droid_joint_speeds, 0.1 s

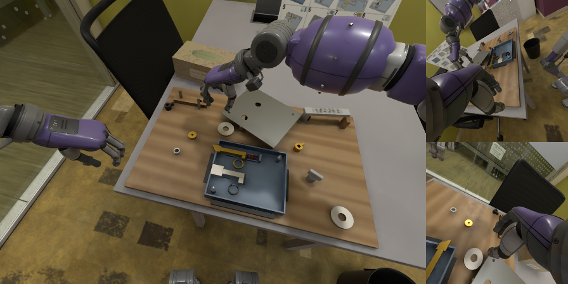R joints 106 33 -89 90 83 -47 -8, 552 -15 845, -1 0 -100, 45 89 0, 40, tips 15 19 125, 23 74 125, 6 74 125, -10 40 66. L joints 100 88 -87 126 107 -48 -49, 360 242 864, 0 0 -100, -25 97 0, 26, tips 15 -26 124, 24 -67 125, 6 -67 125, -10 -40 66. Torso joints 383. Base. Head 0 58. Camera 170 0 1247, 53 0 -85, 0 -100 0

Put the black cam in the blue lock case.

[0.13, -0.70, -0.19, -0.53, -0.41, 0.08, 0.84, 0.58, 0.000, 0.000, 0.000, 0.000, 0.000, 0.000, 0.000, 0.000, 0.000, 0.000, 0.000, 0.000, 0.01, 0.02, 0.01, 0.00, 0.03, 0.00, -0.01, 0.74, 0.000, 0.000, 0.000, 0.000, 0.000, 0.000, 0.000, 0.000, 0.000, 0.000, 0.000, 0.000, -0.005, 0.000, 0.000, 0.00, 0.00, 0.00]
